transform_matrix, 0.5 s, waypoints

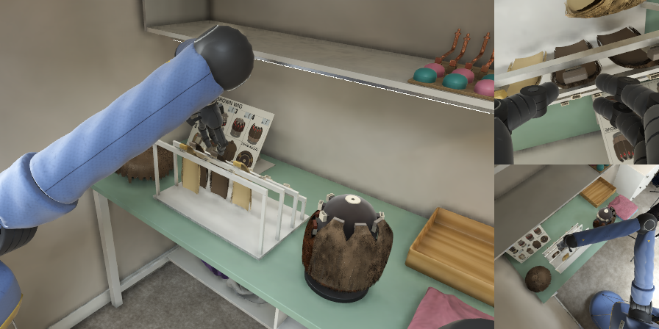R 738 -564 257, 26 -11 -96, 75 64 13, 40, tips 0 -32 176, 15 31 178, -15 31 178. Base. Camera -482 -799 850, 88 9 -47, 12 -99 5
matrix: -0.604 0.754 0.257 0.738 0.758 0.644 -0.108 -0.564 -0.247 0.130 -0.960 0.257; gripper: 0.040; thumb: 0.000 -0.032 0.176; index: 0.015 0.031 0.178; middle: -0.015 0.031 0.178
base: 0.000 0.000 0.000

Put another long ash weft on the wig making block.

matrix: -0.604 0.754 0.259 0.738 0.757 0.644 -0.108 -0.564 -0.248 0.130 -0.960 0.236; gripper: 0.033; thumb: 0.000 -0.029 0.176; index: 0.015 0.028 0.178; middle: -0.015 0.028 0.178
